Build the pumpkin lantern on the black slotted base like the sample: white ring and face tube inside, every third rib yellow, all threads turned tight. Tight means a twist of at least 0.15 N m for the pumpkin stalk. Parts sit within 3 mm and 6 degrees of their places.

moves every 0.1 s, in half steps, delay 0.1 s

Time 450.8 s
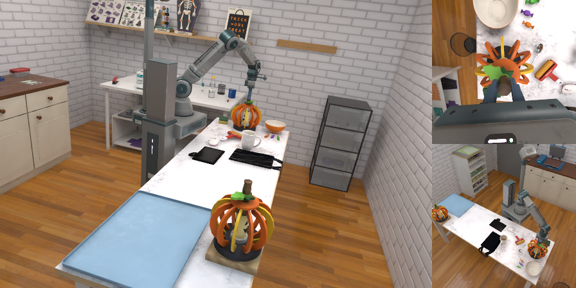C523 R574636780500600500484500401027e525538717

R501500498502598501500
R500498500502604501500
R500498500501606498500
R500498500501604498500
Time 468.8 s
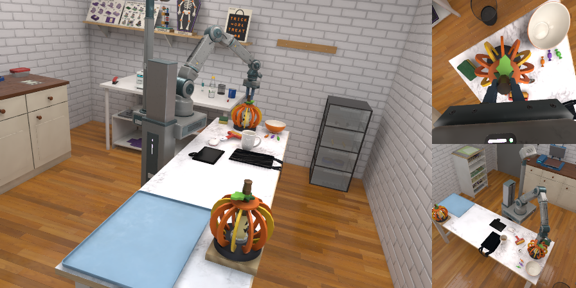C523 R574636779500600500574500433027e502535751

hold
hold
R498496501500498500512
hold
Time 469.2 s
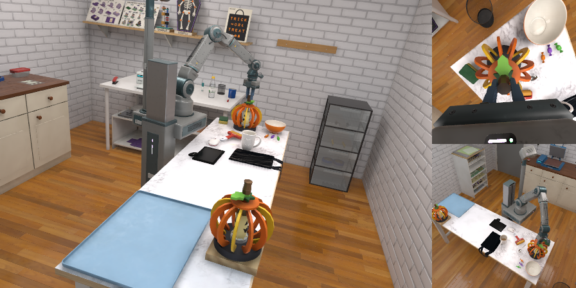C523 R574636779500600500570500428027e502535752

hold
hold
R501500498500496500500
R501500498500470500500
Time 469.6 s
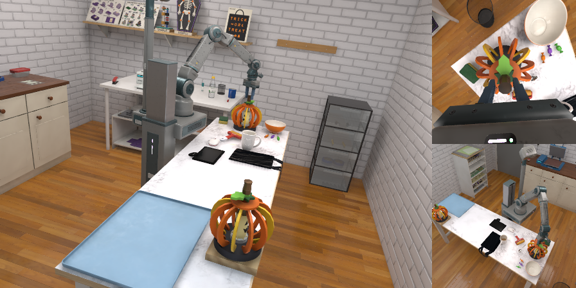C523 R574636779500600500570500429039e501535752

R501500498500440500500
R500500500500416500500
R500500500498402499500
R500500500498396499500e516494471
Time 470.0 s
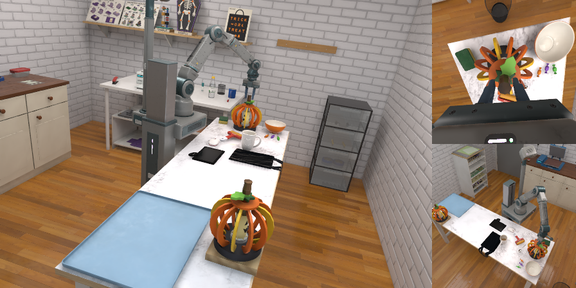C523 R574636779500600500595500470039e503534749

R500500500500396500500
R501500498500396500500
R500500500500396500500
R500500500500396500500
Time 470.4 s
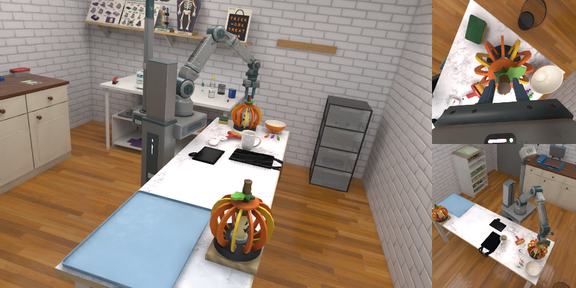C523 R574636779500600500589500546039e506533744

R501500498500396500500
R500500500500396500500
R500500500498396499500
R500500500498396499500
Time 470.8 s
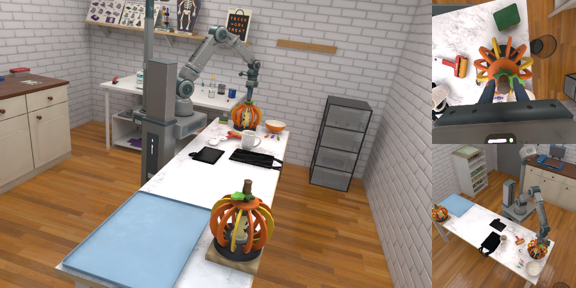C523 R574636779500600500530500595039e509533739

R500500500500396500500
R501500498500396500500
R501500498498396499500e518502474
R500500500498396499500
